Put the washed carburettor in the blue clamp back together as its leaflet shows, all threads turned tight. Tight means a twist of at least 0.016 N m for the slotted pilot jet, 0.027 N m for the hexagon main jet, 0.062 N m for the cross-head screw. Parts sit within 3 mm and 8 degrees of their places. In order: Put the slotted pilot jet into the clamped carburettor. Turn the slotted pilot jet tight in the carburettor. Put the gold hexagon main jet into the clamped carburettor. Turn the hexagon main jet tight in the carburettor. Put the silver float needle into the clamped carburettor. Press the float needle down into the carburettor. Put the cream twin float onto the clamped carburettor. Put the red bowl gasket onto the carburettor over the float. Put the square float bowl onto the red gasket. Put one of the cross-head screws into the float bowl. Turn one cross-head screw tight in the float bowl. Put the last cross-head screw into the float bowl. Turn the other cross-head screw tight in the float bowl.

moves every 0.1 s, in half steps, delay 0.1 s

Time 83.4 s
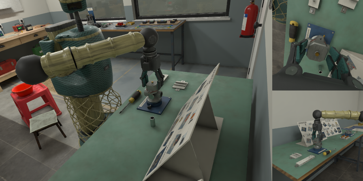C530 R506611449500600500586500449070e391558411

R500488502e502502500
R500476502e498500500
R501460504
R503454510500500500460
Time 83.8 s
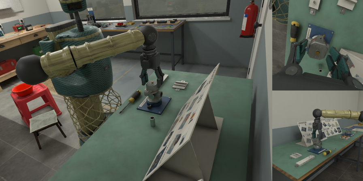C530 R506606449500600500586500449070e391557411

R508466531500500500460
R515486554500500500460
R524498578500500500464e544482516
R528504596e558482520
